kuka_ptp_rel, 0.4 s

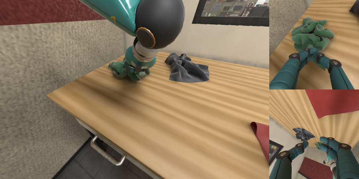R joints 21 29 20 133 63 -106 -134, 404 -242 995, 50 50 -71, -86 35 -37, 30, tips 0 -24 145, 12 23 146, -12 23 146. L joints 86 44 -97 113 -138 98 21, 481 197 880, 56 46 -69, 37 -88 -29, 0, tips 0 4 145, 12 -1 146, -12 -9 149. Torso joints 486. Base. Head 28 40. Camera 183 40 1053, 68 36 -64, 47 -88 0

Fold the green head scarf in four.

R: PTP_REL {A1 -1.93, A2 1.26, A3 -0.59, A4 0.40, A5 1.71, A6 4.28, A7 2.03}
L: PTP_REL {A1 0.71, A2 8.50, A3 6.77, A4 5.66, A5 6.27, A6 -6.18, A7 -0.03}
L: GRIP(0.3)
L: SET_index({index_x 0.0, index_y -0.9, index_z 1.0})
